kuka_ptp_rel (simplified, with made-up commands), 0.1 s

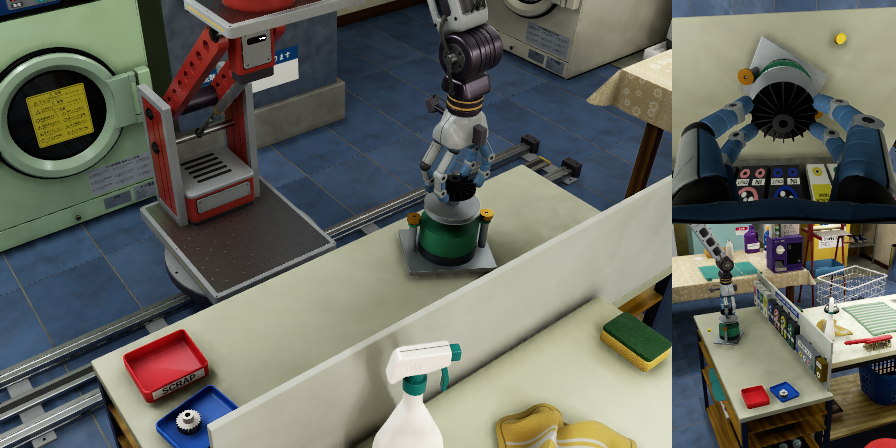R joints -3 57 93 0 30 -86, 780 36 164, 0 0 -100, 1 100 0, 64, tips 19 -41 146, 18 40 146, -18 39 146, -18 -41 146. Torso joints 565. Base. Camera 1536 -772 911, -64 46 -61, 58 81 0

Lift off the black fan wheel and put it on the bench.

PTP_REL {A1 -0.94, A2 -0.91, A3 0.03, A4 -0.03, A5 0.89, A6 0.97}
GRIP(49.5)
